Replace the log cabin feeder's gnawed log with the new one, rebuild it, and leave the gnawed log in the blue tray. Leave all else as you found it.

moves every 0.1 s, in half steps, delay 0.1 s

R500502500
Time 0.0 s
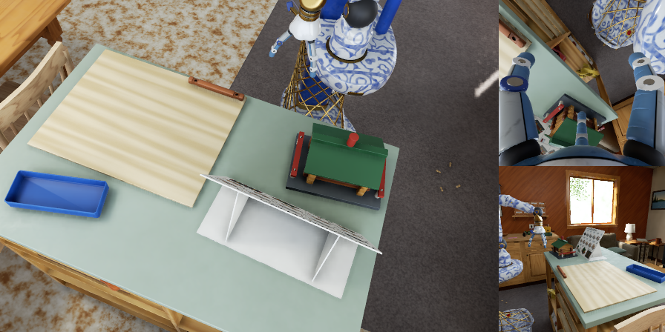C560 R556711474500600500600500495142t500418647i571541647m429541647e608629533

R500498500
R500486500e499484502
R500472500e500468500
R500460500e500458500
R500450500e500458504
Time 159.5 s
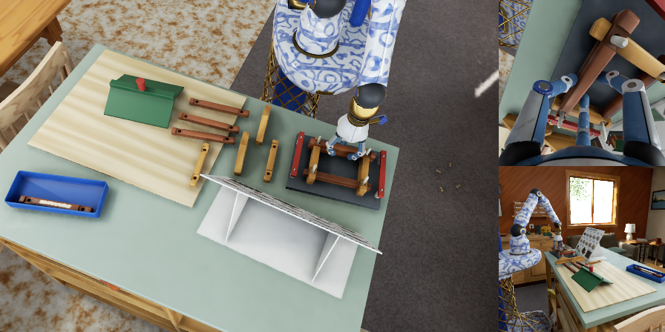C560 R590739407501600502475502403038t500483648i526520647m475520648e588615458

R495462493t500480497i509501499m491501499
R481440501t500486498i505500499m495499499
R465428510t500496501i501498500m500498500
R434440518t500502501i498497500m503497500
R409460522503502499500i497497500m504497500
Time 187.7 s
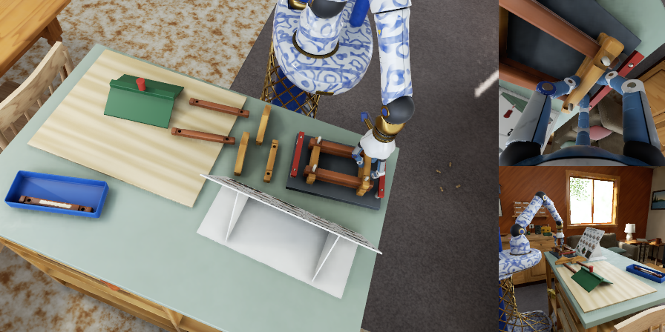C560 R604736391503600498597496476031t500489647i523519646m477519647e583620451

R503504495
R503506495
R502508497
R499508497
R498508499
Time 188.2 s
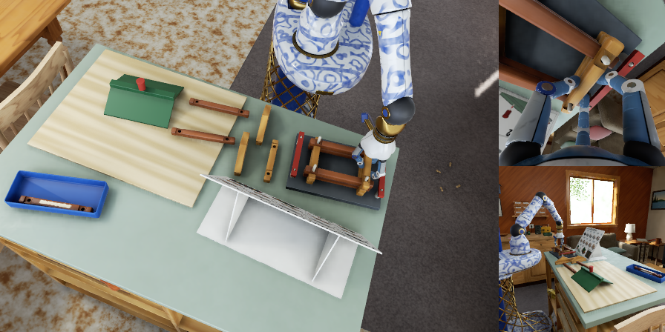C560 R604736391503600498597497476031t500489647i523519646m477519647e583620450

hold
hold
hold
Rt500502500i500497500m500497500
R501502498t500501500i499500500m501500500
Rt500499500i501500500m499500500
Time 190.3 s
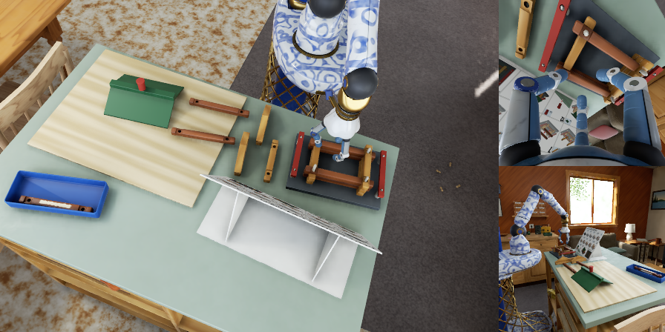C560 R572720396500600499597500476050t500467647i529517647m471517647e572611463

R406544515501500505500
R409548514
R413556515500500504500
R418560515
R435564513501502503500
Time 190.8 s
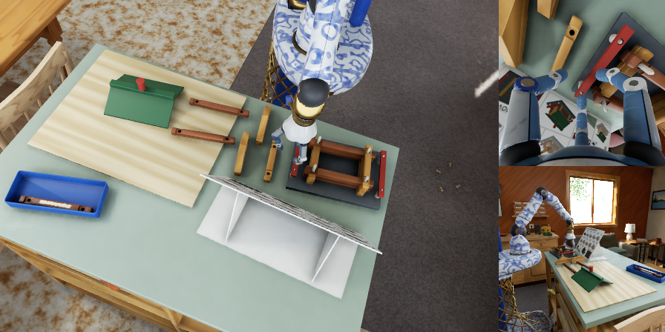C560 R547733400497600501597503476050t500467647i529516647m471516647e563615459

R453564510501502503500
R475548504
R490530501
R500514500499500502500
hold
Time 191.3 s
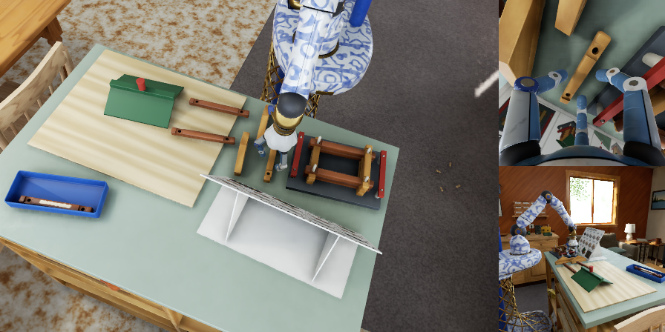C560 R538745402496600501597504475050t500467647i529516647m472516647e557621452

hold
R500502500
R500504500
R500514500502498501500
R502524501
R497526501
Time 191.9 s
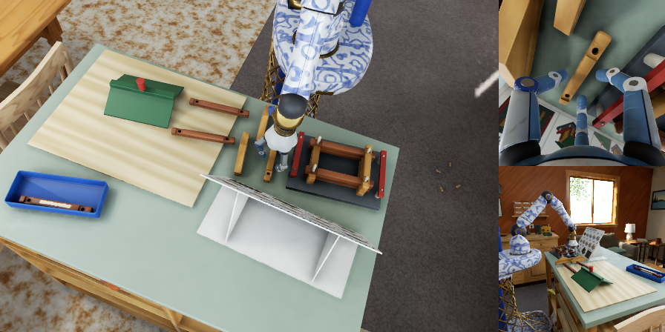C560 R538746402495600501597505476050t500467647i529516647m472516647e557622451

R495520501
R495512501
hold
hold
hold
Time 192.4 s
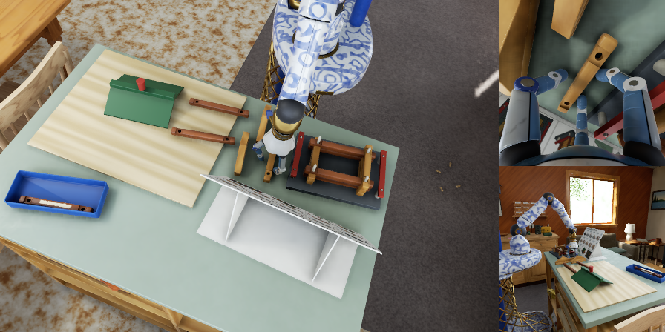C560 R538750402495600502597505476050t500467647i529516647m472516647e556624449

Rt500509503i494497500m506497500
Rt500508503
Rt500510502
Rt500515499
Rt500516497
Rt500516496
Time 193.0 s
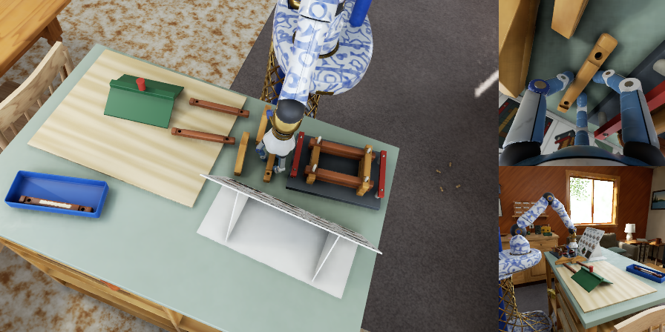C560 R538750402495600502597505476033t500479650i523514647m477514647e556624449

Rt500520492i500498499m500497499
R500502500t500522490i500494499m500494499
Rt500524487i500489498m500489497
Rt500525484i499485497m501485496
Rt500525484i497484497m503484496
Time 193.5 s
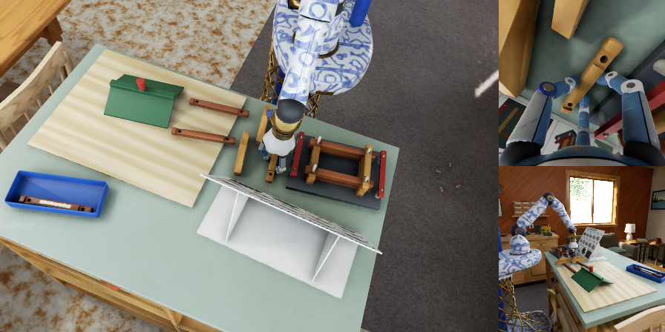C560 R538750402495600502597505476031t500489649i523519647m477519647e556624449

Rt500525483i494483496m505483496
R500500500
R500484500
R504466500
R521444500498498499500
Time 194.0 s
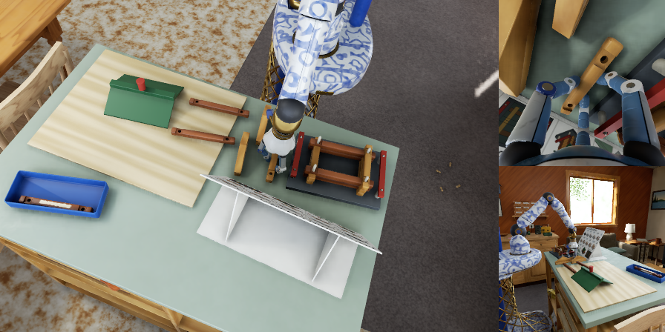C560 R538749402495600502597505476031t500489647i523519647m477519646e556623450

R540430498498498496500
R557428498499500495500
R569434496501500494500
R579444495501500494500
R584452495500498496500
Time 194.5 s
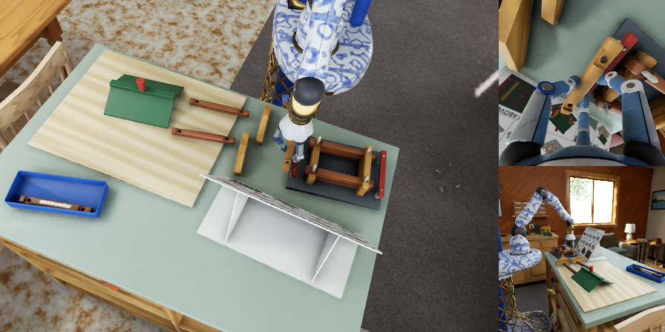C560 R549731402498600500597502477031t500489647i523519647m477519646e562614460

R578472496499498495500
R565494498
R538512499500500496500
R513518498
R500514500
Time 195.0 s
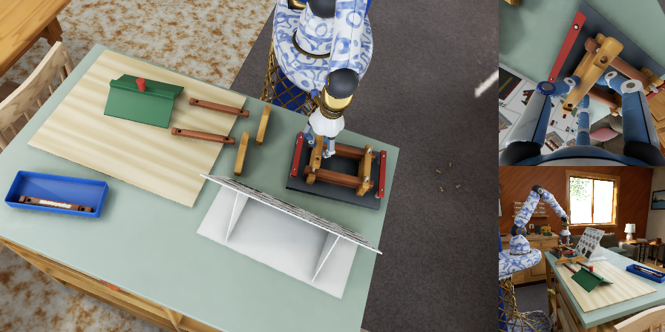C560 R567725401501600499597499478031t500489647i523519647m477519646e569611463

hold
hold
hold
R499508497500502496500
R498516496501502491500
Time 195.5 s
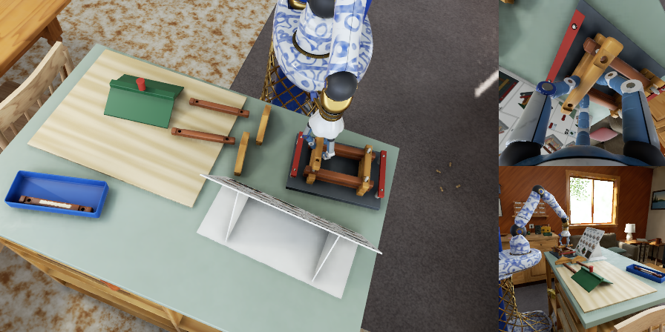C560 R567727401502600499597498478031t500489647i523519647m477519646e568611462

R497522498501502491500
R500524500
R502528501
R502530501
R500526500
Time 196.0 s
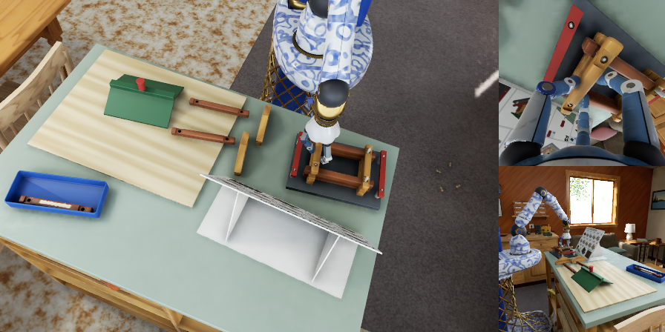C560 R567733400507600500597493476031t500489647i523519647m477519646e566614459

R500516500
R501508498
R502504497
R503504495
R503504495
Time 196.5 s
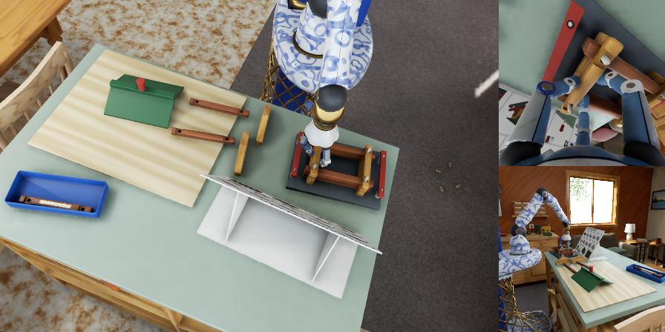C560 R568736400507600500597493476031t500489647i523519647m477518646e565615457

R502506497
R501508498
hold
hold
hold
Rt500502500i500497500m500497500
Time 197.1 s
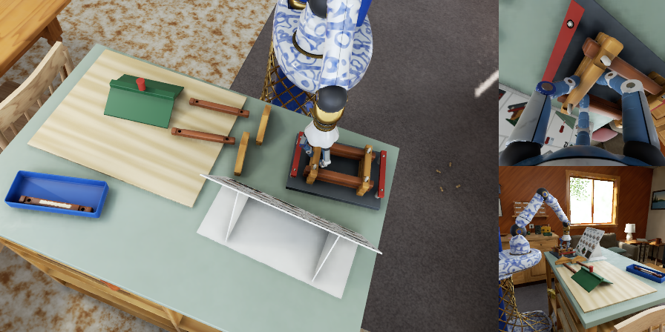C560 R568737400507600500597493476030t500489647i523519647m477518646e565616456

R502504497t500501500i499500500m501500500
Rt500499500i501500500m499500500
Rt500500499i501501500m498501500
R504502498t500499499i502501500m497501500
R505498499t500499499i503501500m496501500
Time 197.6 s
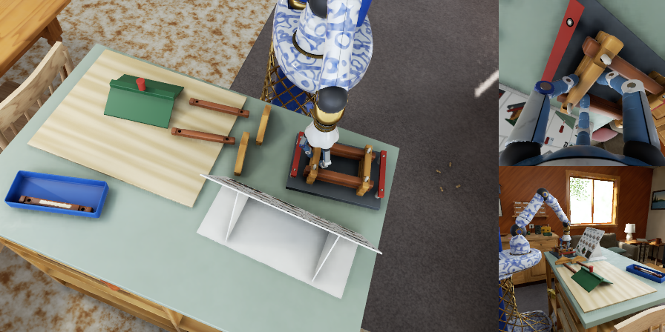C560 R568737399507600500597493476035t500485648i524520647m477520646e565616456

R507482500t500489498i508502499m492502500
R507464500t500479497i510502499m489502500
R499444502502510501500t500480497i507500500m492501500
R484432504503520502500t500491500i503498500m497499500
R457444510503528502500t500500501i499497500m501498500
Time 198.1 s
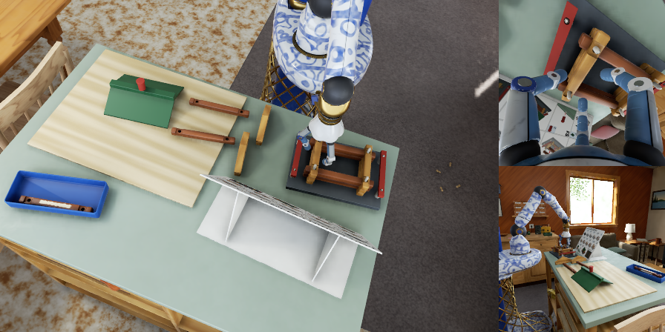C560 R568727399506600500596494471061t500464645i533521647m466521647e567613460

R434464515503534502500t500503501i497497500m503497500
R421482517504538500500i496497500m503497500
R417496519504538500500t500501500i496498500m504497500
R416506521503538502500t500501500
R416512521505538503500
